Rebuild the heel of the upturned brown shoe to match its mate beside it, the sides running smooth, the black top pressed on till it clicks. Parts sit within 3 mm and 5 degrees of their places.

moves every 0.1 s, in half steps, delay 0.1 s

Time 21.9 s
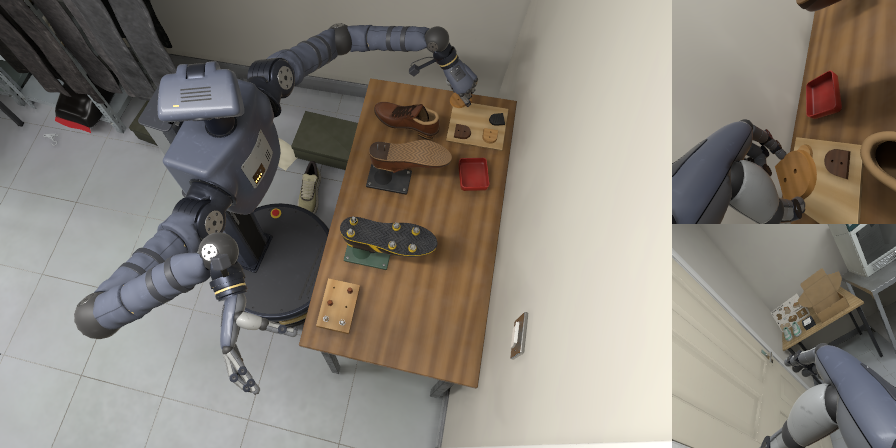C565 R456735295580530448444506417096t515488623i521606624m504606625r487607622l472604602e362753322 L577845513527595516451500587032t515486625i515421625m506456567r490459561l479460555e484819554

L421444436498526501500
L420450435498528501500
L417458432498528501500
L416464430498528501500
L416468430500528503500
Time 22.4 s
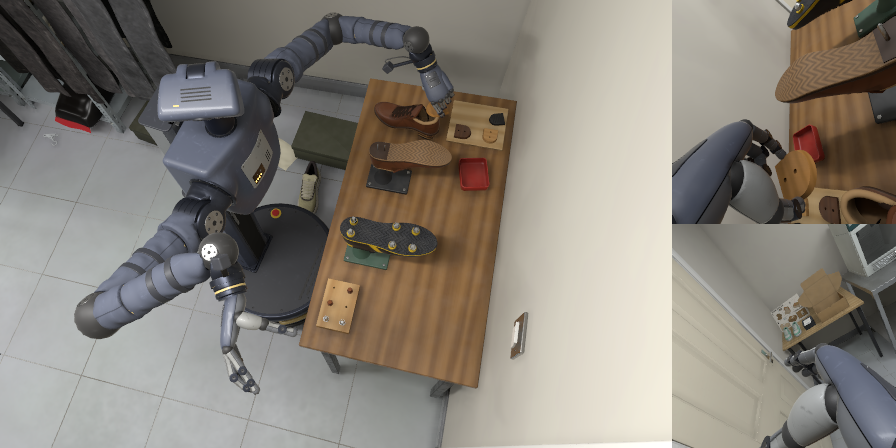C565 R456735295580530448444506417096t515488623i521606624m504606625r487607622l472604602e362753322 L555831494530595508474500597032t515486625i515421625m506456567r490459561l479460555e480813560

L416472430500528503500
L414478429498530501500
L413484427498530501500t500496500i500505500r499500499
L412488428498532501500t500496500i500504500
L429494442498528501500t500496500m500500507r500501506l500501505
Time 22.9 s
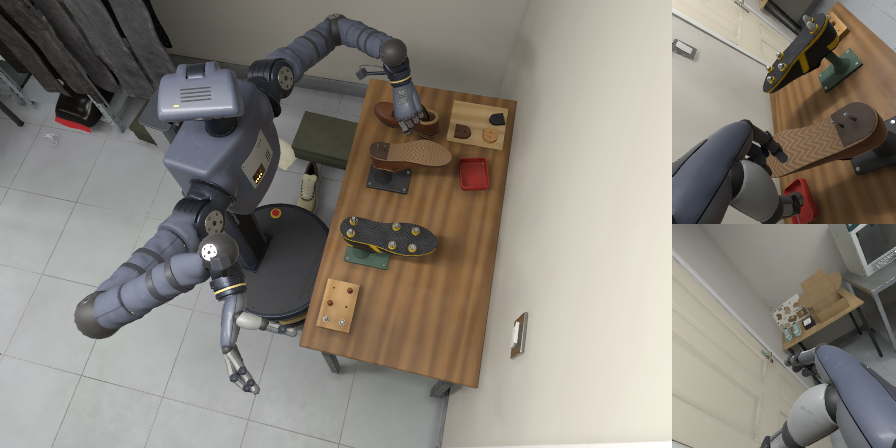C565 R456735295580530448444506417096t515488623i521606624m504606625r487607622l472604602e362753322 L531825475531595500501499600023t515480624i515428625m506456567r490459560l479460554e482813558

L467498471t500496500i500503500
L493500492t500496500
Lt500496500i500503501
L500500500500500500500t500496500i500503500
Lt500496500i500504500
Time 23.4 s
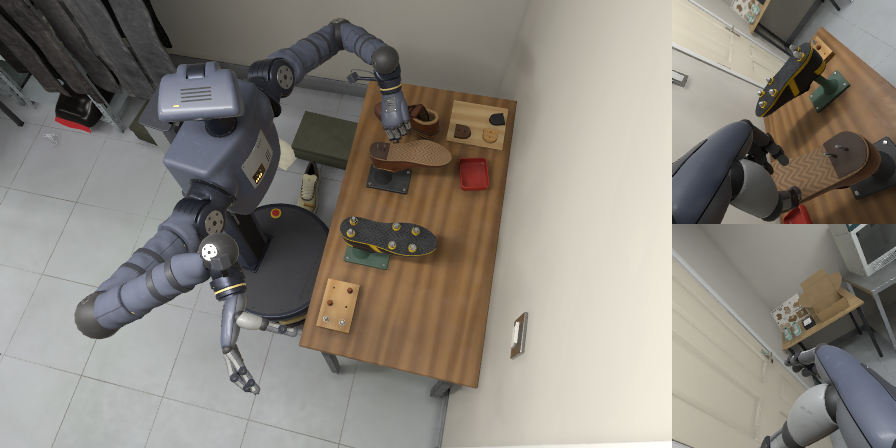C565 R456735295580530448444506417096t515488623i521606624m504606625r487607622l472604602e362753322 L525824469530595497511500599015t515474624i516432626m506456574r490460566l479461559e484815555

Lt500496500i500505500
L500500500t500496500
Lt500496500i500505500
Lt500496500i500505500
Lt499496500i500505500
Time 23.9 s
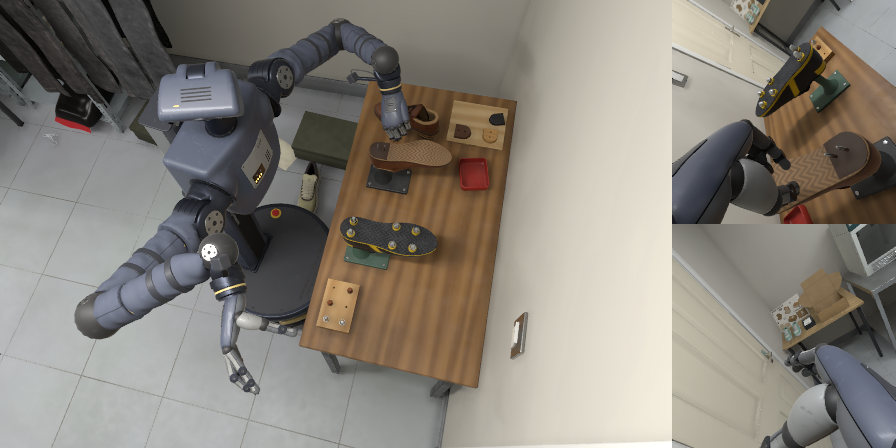C565 R456735295580530448444506417096t515488623i521606624m504606625r487607622l472604602e362753322 L525824469531595497511500599005t515468624i516438626m506456574r490460566l479461559e485815555

Lt499496500i500505500
Lt500495500i501506500
Lt500495500i501506500
Lt500495500i501506500
Lt500495500
